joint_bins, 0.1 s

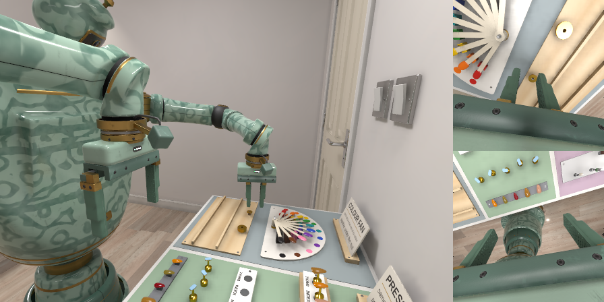R joints 123 40 -103 126 136 -98 113, 385 -141 180, 0 0 -100, 0 -100 0, 110. L joints 92 44 -90 97 115 -102 12, 520 226 53, 1 0 -100, -96 -29 -1, 28. Torso joints 274. Base. Camera 653 -420 366, -32 92 -23, 94 34 2

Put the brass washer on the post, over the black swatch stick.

128 128 128 128 128 128 128 255 125 131 128 130 125 130 127 65 128 128 128 128
